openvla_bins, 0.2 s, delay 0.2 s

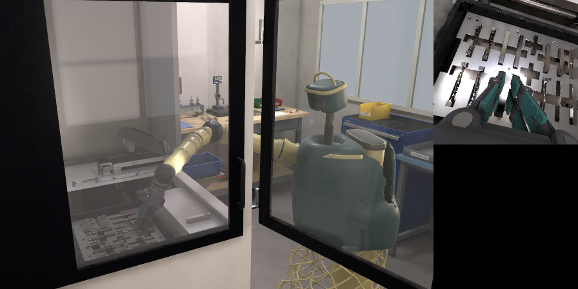R -317 331 1670, -43 90 5, -43 -25 87, 14. Base. Camera 961, -1 -96 -29

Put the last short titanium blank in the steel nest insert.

103 138 139 129 125 127 0 128 128 128
